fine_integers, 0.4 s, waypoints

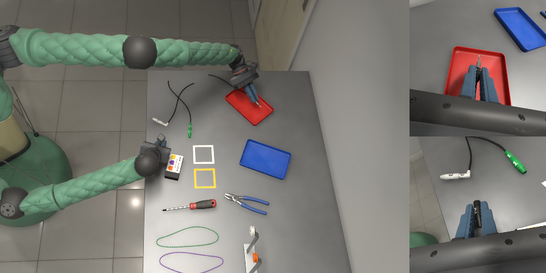R 629 544 21, -47 64 -62, 81 59 0, 12. L 703 976 55, 83 -2 -56, -2 -100 0, 9. Camera 1290 106 1505, -34 35 -87, 62 78 7
62900,54381,2116,-10350,-20343,-5015,1223,70292,97650,5467,27644,-211,14675,878

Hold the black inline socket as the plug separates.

62893,54391,1677,-10354,-20370,-5119,0,70676,99375,2141,27821,375,14870,7
